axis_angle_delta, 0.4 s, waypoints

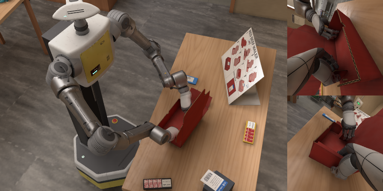R 567 4 23, 1 0 -100, 12 99 0, 4, tips 18 44 131, 25 63 134, 7 65 134, -11 68 131. L 585 222 45, 50 21 -84, -41 91 -1, 20, tips 16 -32 134, 25 -68 136, 7 -68 135, -11 -68 131. Base. Camera 1035 -786 1592, -39 49 -78, 82 57 -5

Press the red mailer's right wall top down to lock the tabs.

right position: -0.1 0.0 -0.3; rotation: 0.44 0.55 -0.71 0.4; gripper: 0.0; thumb: -0.3 1.9 -0.9; index: -0.2 -1.2 -0.5; middle: 0.0 -0.7 -0.3; ring: 0.0 -0.2 -0.1
left position: -2.4 -1.6 6.7; rotation: 0.16 0.74 -0.66 0.4; gripper: 4.9; thumb: -0.3 1.6 0.1; index: 0.0 -1.6 0.0; middle: -0.1 -1.6 0.0; ring: 0.0 -1.6 0.0
base: 0.0 0.0 0.0
